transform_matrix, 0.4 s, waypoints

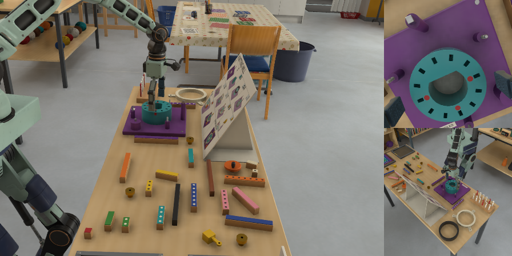R 432 439 84, 0 -1 -100, 0 -100 1, 138. Base. Camera 770 -889 686, -13 88 -46, 99 17 4
matrix: 1.000 -0.002 -0.001 0.432 -0.002 -1.000 -0.009 0.439 -0.001 0.009 -1.000 0.084; gripper: 0.138
base: 0.000 0.000 0.000

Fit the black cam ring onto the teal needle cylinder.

matrix: 1.000 -0.002 0.007 0.432 -0.001 -1.000 -0.013 0.439 0.007 0.013 -1.000 0.106
